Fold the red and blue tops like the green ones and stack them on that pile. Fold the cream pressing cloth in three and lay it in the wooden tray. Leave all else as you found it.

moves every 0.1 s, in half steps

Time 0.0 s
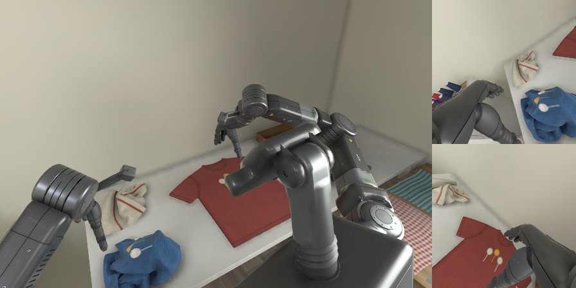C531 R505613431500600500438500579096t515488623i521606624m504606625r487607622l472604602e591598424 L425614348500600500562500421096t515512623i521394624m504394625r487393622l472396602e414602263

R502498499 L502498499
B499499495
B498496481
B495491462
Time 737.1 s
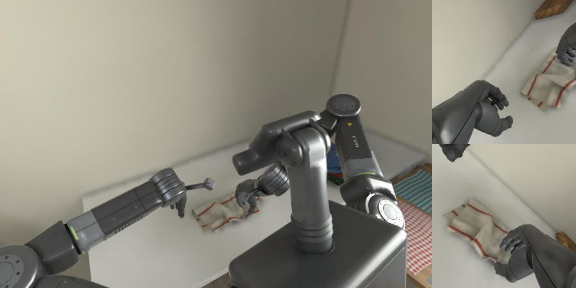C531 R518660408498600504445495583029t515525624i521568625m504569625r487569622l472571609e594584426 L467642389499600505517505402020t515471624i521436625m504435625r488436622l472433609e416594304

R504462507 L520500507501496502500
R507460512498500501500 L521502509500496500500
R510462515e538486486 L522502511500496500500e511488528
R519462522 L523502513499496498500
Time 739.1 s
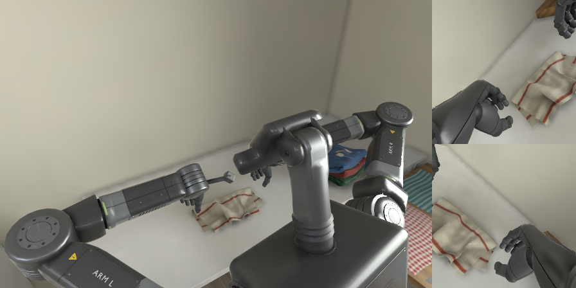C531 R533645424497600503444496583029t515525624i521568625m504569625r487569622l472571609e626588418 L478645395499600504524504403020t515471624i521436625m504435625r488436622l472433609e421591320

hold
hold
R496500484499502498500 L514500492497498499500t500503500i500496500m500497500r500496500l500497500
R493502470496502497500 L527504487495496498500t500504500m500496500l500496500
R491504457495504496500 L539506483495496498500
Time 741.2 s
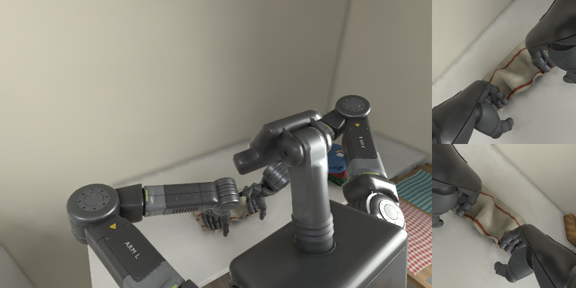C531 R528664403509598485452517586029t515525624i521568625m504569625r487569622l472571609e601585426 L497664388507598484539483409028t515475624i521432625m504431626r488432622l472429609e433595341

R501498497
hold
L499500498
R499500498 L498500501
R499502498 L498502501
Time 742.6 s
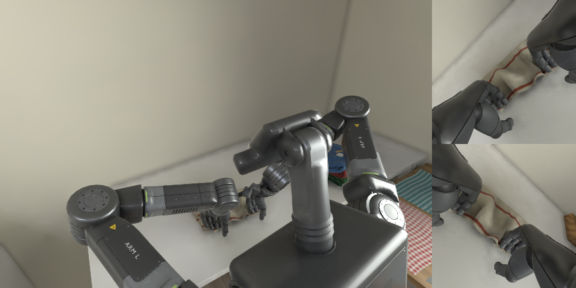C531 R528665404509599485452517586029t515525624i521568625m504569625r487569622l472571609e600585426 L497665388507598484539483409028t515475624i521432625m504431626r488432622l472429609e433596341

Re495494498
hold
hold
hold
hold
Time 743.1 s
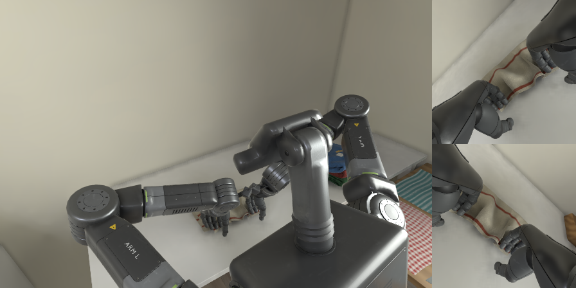C531 R528665403509599485452517586029t515525624i521568625m504569625r487569622l472571609e600584426 L497665388507598484539483409028t515475624i521432625m504431626r488432622l472429609e433595341

L502500499
R499500498
L499500498
R501502497 L499500498
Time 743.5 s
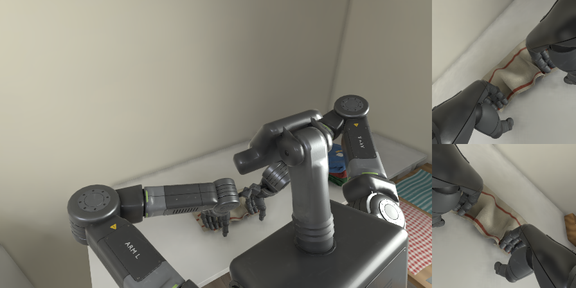C531 R528665404509598485452517586029t515525624i521568625m504569625r487569622l472571609e600585426 L497665388507598484539483409028t515475624i521432625m504431626r488432622l472429609e433596341

hold
R501500497 L501500497
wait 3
R501500497
hold
R501502497 L501500497
hold
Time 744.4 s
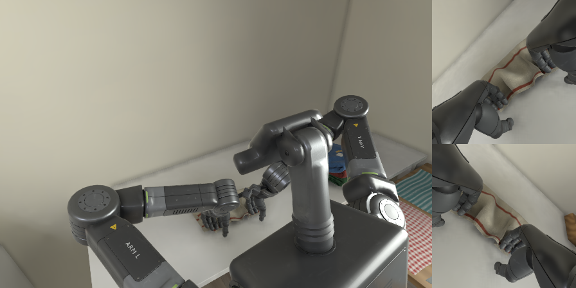C531 R528666403509599486452517586028t515525624i521567625m504569625r487569622l472571609e600585426 L497666388507598484539483409028t515475624i521432625m504431625r488432622l472429609e433596341

L501502497
R501500497i500501501
Ri500502501
hold
Li501499501
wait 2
R502500499 L498500496
R505500502i501503500 L495500496
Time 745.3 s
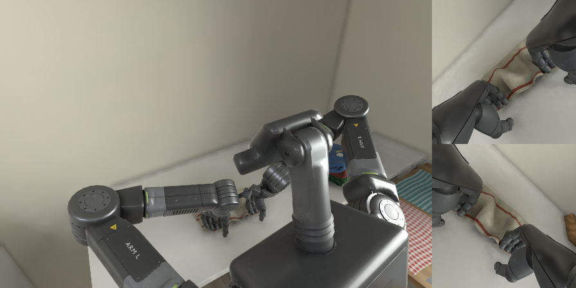C531 R528665403509599486452517586028t515525624i521567625m504569625r487569622l472571609e600585426 L497666388507599484539483409027t515475624i521433625m504432625r488432622l472429609e433596341

R506500503 L494500494
R507500505 L494500494
R508500507 L493498495i499498500
R510500506 L493500495
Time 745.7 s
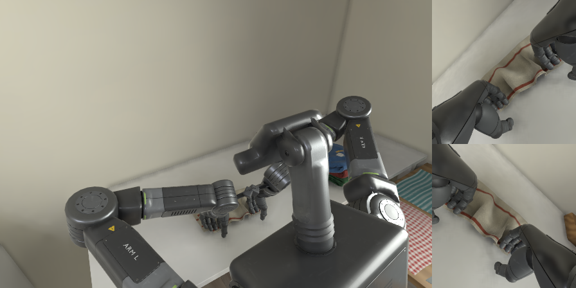C531 R529666405509599486452517586029t515525624i522568625m504569625r487569622l472571609e602586426 L496666388507599484539483409028t515475624i521432626m504431625r488432622l472429609e432596340

R511500508 L493500495
R511500508i499502501 L492500493i500498500
R512500509 L492500493
R514500508 L492500493
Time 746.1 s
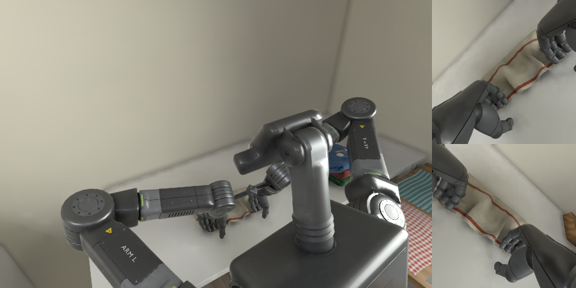C531 R531665406509599486452517586029t515525624i521569625m504569625r487569622l472571609e606587425 L494666387507599484539483409028t515475624i521431625m504431625r488432622l472429609e430596339

R514502508 L490500494
R514502508 L490500494
R512502509 L490500494i500499501
R512500509 L492498493
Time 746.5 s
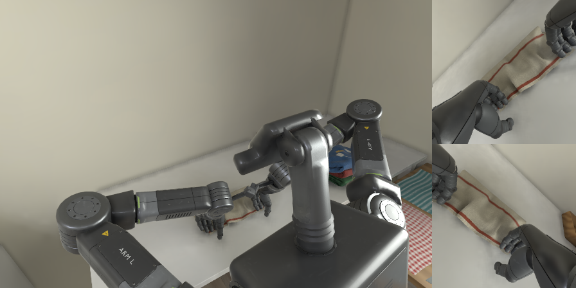C531 R533665408509599486452517586028t515525624i521568626m504569625r487569622l472571609e610588425 L493666386507599484539483409028t515475624i521431625m504431625r488432622l472429609e429597337

R512500509 L492500493
R511500508 L493500495
R510502506 L493500495
R507500505 L494500494
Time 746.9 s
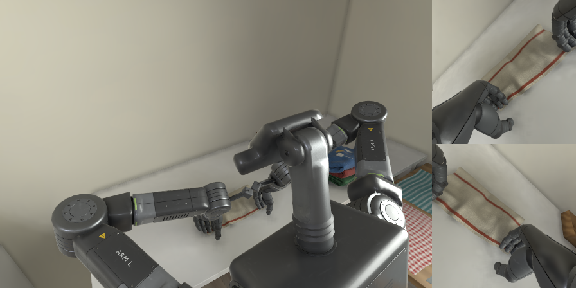C531 R535665410509599486452517586029t515525624i521568626m504569625r487569622l472571609e614590424 L491665385507599484539483409028t515475624i521432626m504431625r488432622l472429609e428597335

R507500505 L494498494
R507500505 L495498496i500499500
hold
hold
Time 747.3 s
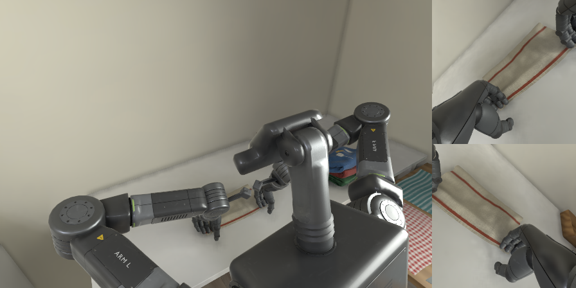C531 R537665411509599486452517586029t515525624i521568626m504569625r487569622l472571609e616590424 L490665385507598484539483409028t515475624i521431626m504431625r488432622l472429609e427597334

hold
R502490499t500497500i500505500m500503500r500503500l500503500 L499490498t500503500i500496500m500497500r500497499l500497500
R502480499t500496500i500507500m500504500r500504500l500504500 L499480498t500504500i500494500m500496500r500496499l500496500
R500472500m500503500 L500472500i500496500r500496500
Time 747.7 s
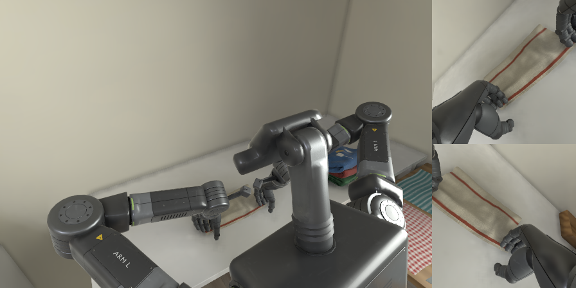C531 R537663411509599485452517586036t515522624i521574626m504572625r487572622l472574609e616590423 L490663385507598484539483409035t515478624i521427626m504428625r488429621l472426609e427596334

R498472501i500501500 L500470500i500499500
R496478502503504501500i500498500 L498476501503506501500i500501500
R495484503506508503500 L498482505507512501500
R490488503509512504500 L500488509510518501500
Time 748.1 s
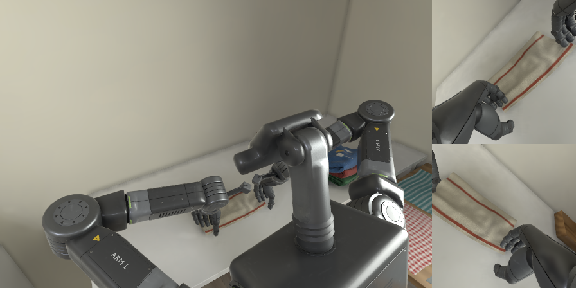C531 R536660412507599488455514588036t515521624i521573626m504572625r487573622l472575609e616588422 L490659386506599486534485407036t515479624i521427626m504428625r488427622l472425609e427594332

R485488506512514505500 L500490513513522502500
R480488509513516507500 L503490519515526503500
R475490509515516506500 L503490523515526503500
R473492510515516506500 L504492525515526503500
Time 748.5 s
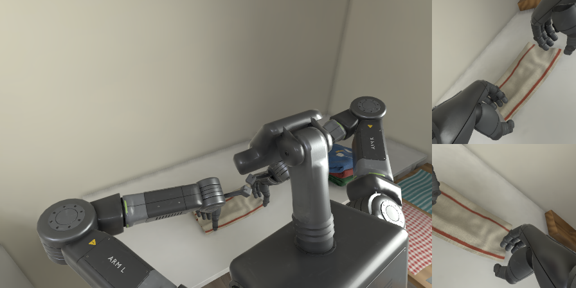C531 R532658414503600495463506593036t515521624i521572626m504572625r487573622l472575609e610585424 L491658390502600494520494402036t515479624i521427626m504428625r488427622l472425609e425595331

R475494509514516504500e448480505 L504494525515524503500e493506492
R477496508512514505500e454482504 L505496522514524501500e493506492
R481496506512512505500 L505496518513522502500
R486498503509510504500 L503498514510516501500
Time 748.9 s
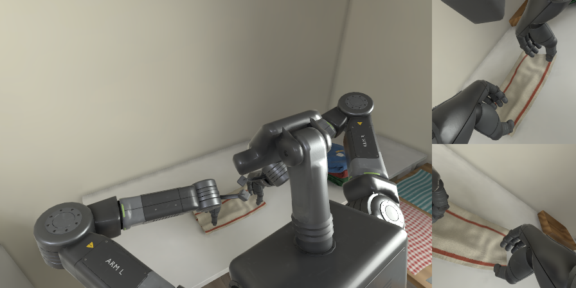C531 R527657417499600504473496596036t515521624i521572626m504572625r487573622l472575609e601582424 L491657395500600504502504400036t515479624i521427626m504428625r488427622l472425609e424596329

R489504501506508503500 L503504510507512501500
R491510500 L502512508
R494518501 L503518505
R496514500
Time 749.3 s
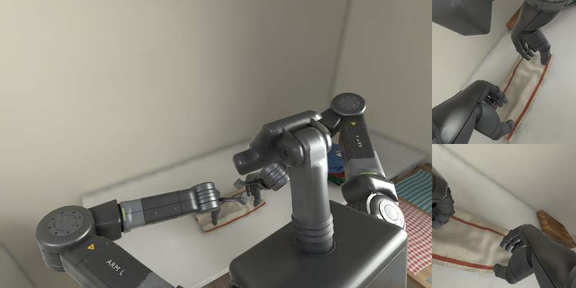C531 R526660417498600506476494597036t515521624i521572626m504572625r487573622l472575609e597583426 L492660397500600506499506400036t515479624i521427626m504428625r488427622l472425609e424599330

hold
L501498497
hold
hold
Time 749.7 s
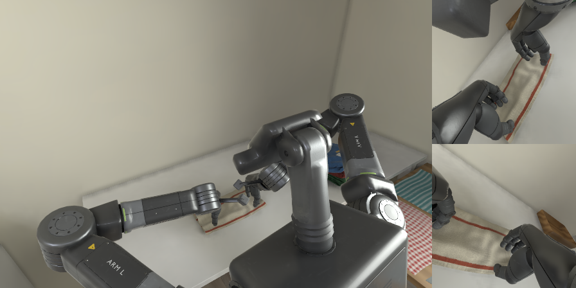C531 R525660417498600506475494597036t515521624i521572626m504572625r487573622l472575609e596583426 L492660397500600506499506400036t515479624i521427626m504428625r488427622l472425609e424599330

R501504497 L499504498
R501508497 L499510498
R501514497502500499500 L499516498
R501516497 L501518497
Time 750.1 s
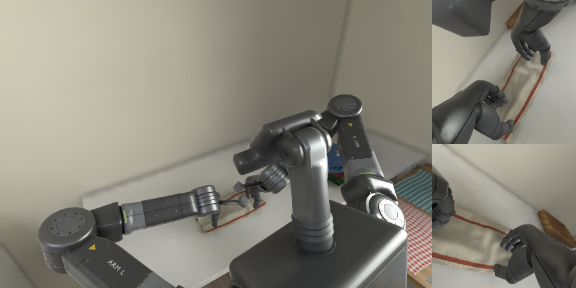C531 R526662417498600506475494597036t515521624i521572626m504572625r487573622l472575609e595584426 L492662397500600506499506400036t515479624i521427626m504428625r488427622l472425609e423601330

R502516495 L501518497
R500512496 L502514499
R501506497
hold
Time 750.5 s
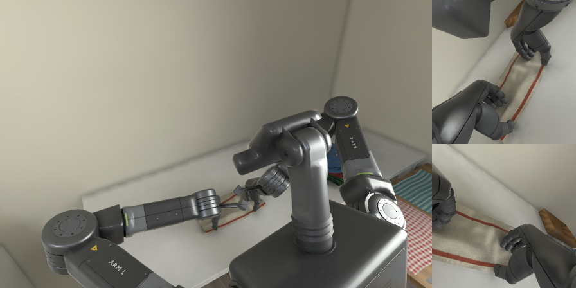C531 R526665417499600506475494597036t515521624i521572626m504572625r487573622l472575609e594586427 L492665397500600506499506400036t515479624i521427626m504428625r488427622l472425609e423603331

hold
hold
L501500497
R499502498 L499502498
R499504498 L499504498
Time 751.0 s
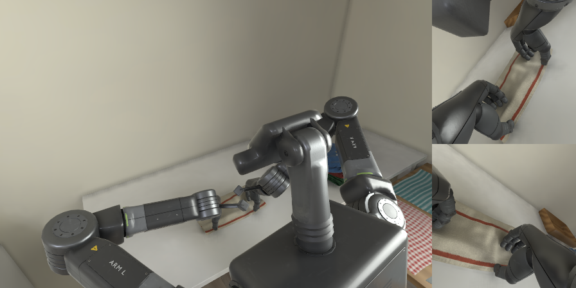C531 R526666417499600506475494597036t515521624i521572626m504572625r487573622l472575609e594586427 L492666397500600506499506400036t515479624i521427626m504428625r488427622l472425609e423603331

R500506500 L499504498
R502506499
R502506499 L501502497
L502502499
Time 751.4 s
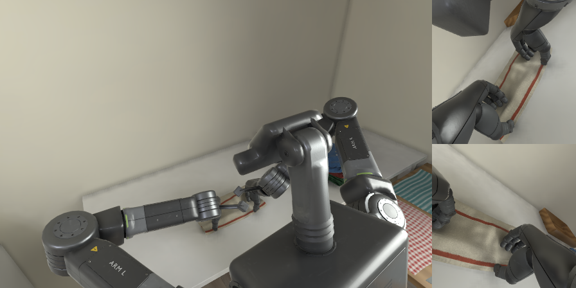C531 R526666417498600506475494597036t515521624i521572626m504572625r487573622l472575609e593587428 L492666397500600506499506400036t515478624i521427626m504428625r488427622l472425609e423604331

R502508499 L500502500
hold
hold
R502506499t500502501i500496500m500497500r500497500l500497500 Lt501498501i500504500m500503500r500503500l500503500
Rt500504500i500494500m500495500r500494500l500495500 Lt500496501i500506500m500505500r500505500l500506500
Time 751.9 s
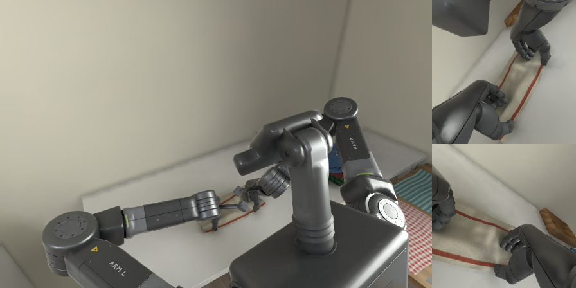C531 R525666417498600506475494597034t515522624i521570626m504571625r487571622l472573609e594587428 L492666397500600506499506400034t515478625i521429626m504429625r488429622l472427609e423604331

R502504499i500494500l500495500 L500504500t500495500i500506500m500505500r500505500
Rt500505500i500494500m500495500r500494500l500495500 L500504500t500494500i500506500m500505500r500506500l500505500
Ri500494500m500495500r500494500l500495500 L500502500t501493500i500506500m500505500r500506500l500505500
R502502499t501504500i500494500m500495500r500494500l500495500 Li500506500m500505500r500506500l500505500
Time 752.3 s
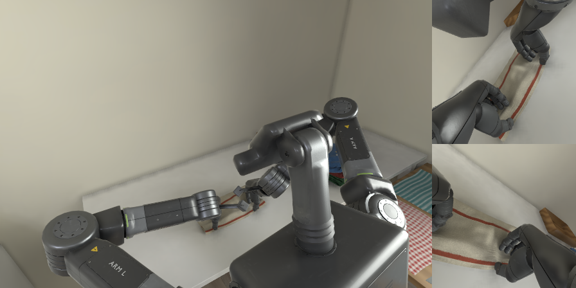C531 R525666417499600506475494597025t514525624i521564626m504565625r487564622l472568609e594587428 L492666397500600505499505400024t514475625i521436626m504435626r488435622l472433609e423604331

Rt501504500i500494500m500495500r500494500l500495500 Lt501493500i500507500m500505500r500506500l500505500
R502504499t501505500i500494500m500495500r500494500l501494500 Lt500493500i500507500m500505500r500506500l500505500
Rt500504500i500494500m500495500r500494500l501494500 Lt500492499i500507499m500505499r500506500l500505500
Rt500504500i500493499m500495500r500494500l500495500 Lt500492499i500507499m500506499r500506500l501505500
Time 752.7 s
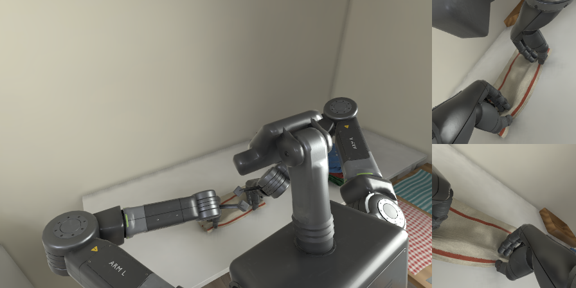C531 R525666417498600506475494597012t515530624i521556626m504558625r487556622l473560609e594587428 L492666397500600506499506400008t515467625i521445626m504442625r488443622l472440609e423604331

Rt500504500i500493499m500495500r500494499l500495500 Lt500493499i500506499m500505500r500506500l501505500
Rt500504500i500494499m500495500r500494499l500495500 L499502498t500494500i500505500m500504501r500506500l500505500
Rt500505500i500495499m500495500r500494500l500495500 Lt500494500i500505499m500505500r500506500l500504500
Rt500505500i500496499m500495500l500494500 L501504497t500494500i500505499m500506500r500505499l500504500
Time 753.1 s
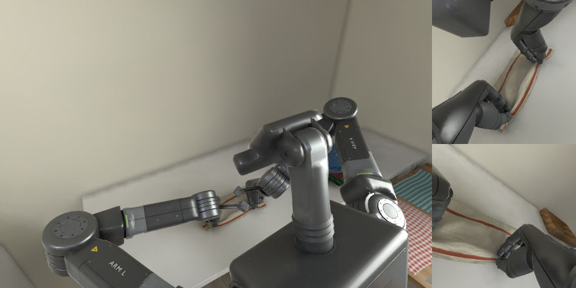C531 R525666417498600506475494597002t515534624i521549625m504552626r487549622l472554609e593587428 L492666397500600506499506400000t515462625i521449626m504447626r488451622l472446609e423604331

R502504499t500505500m500495500l500494500 L502504499501500502500t500492499m500506499l500505500
Rt500506500m500495500 Lt500497499m500506500l500505500
R502506499t500505500 Lt501482494i499510497m500504498
Rt501515495i499493498m500496498 L499504498t503469486i498517493m501507495
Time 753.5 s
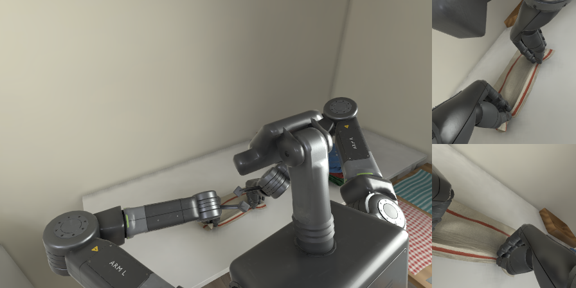C531 R525666417498600506475494597000t515536625i521549625m504548626r487547622l472549609e593587428 L492666397500600507499507400000t515462626i522449626m504451626r488453621l472451609e424604331

R502506499t503529488i498485494m501493496 Lt505459478i497522489m501509493
R502504499t505538480i497479490m501490494
Rm501490494
Lm501508496
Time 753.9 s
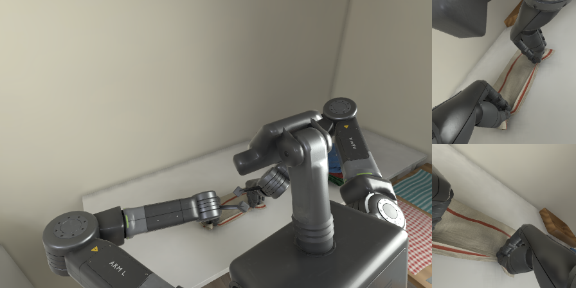C531 R525666417498600506475494597000t514540624i521545624m505547625r487547622l472549609e593587428 L492666397500600506499506400000t514459625i521449626m504452624r488453621l472451609e423604331

R504504498
L501504497t506463480
hold
hold
hold
hold
Rm502489494
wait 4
R504500500 L500500500
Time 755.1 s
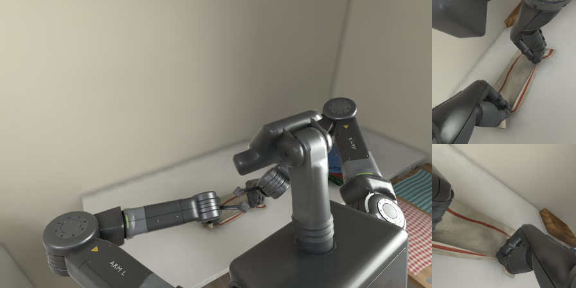C531 R525666417498600506475493597000t512541624i521545624m503548625r487547622l472549609e593587428 L492666397500600507499507400000t514457624i521449626m504451625r488453621l472451609e423604331

R504496500 L500496500
R503492501 L502490499
R502488499 L501486497499500498500
R500482500 L501482497
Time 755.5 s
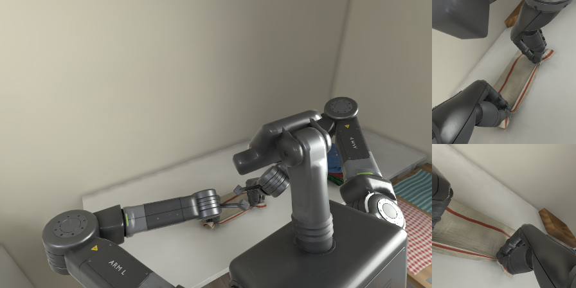C531 R526665417499600506475494597000t512541624i521545624m503548626r487547622l472549609e594587427 L492665397500600506499506400000t515456624i521449626m504450625r488453621l472451609e423603331

R500480500 L499480498
R500480500 L498478501
R498480501499500498500 L498480501
R498482501 L496482502
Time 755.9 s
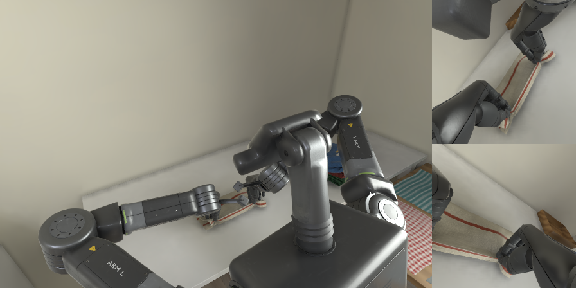C531 R525661418499600506475494597000t512541624i521545624m503548626r487547622l472549609e595585427 L492661398501600506499506400000t515456624i521449626m504450625r488453621l472451609e423602330

R498484501 L496484502
R499486503 L497486504
R499486503 L499488503
L500492500
